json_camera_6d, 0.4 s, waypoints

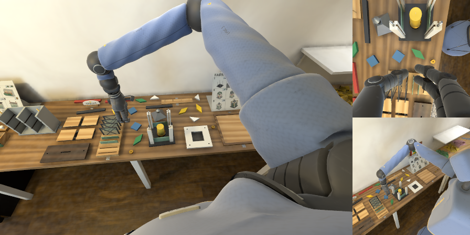R -299 -5 872, 1 60 80, 10 80 -59, 13, tips 0 -18 177, 15 17 178, -15 17 178. Base. Camera 899, 0 -64 -77
{"arm": {"position": [-0.299, -0.005, 0.872], "rotation": [0.995, -0.089, 0.050, 0.101, 0.799, -0.593], "gripper": 0.013, "thumb": [0.000, -0.018, 0.177], "index": [0.015, 0.017, 0.178], "middle": [-0.015, 0.017, 0.178]}, "base": [0.000, 0.000, 0.000]}

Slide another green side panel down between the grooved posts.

{"arm": {"position": [-0.430, 0.094, 0.895], "rotation": [0.996, -0.072, 0.050, 0.087, 0.905, -0.416], "gripper": 0.013, "thumb": [0.000, -0.018, 0.176], "index": [0.015, 0.017, 0.178], "middle": [-0.015, 0.017, 0.178]}, "base": [0.000, 0.000, 0.000]}
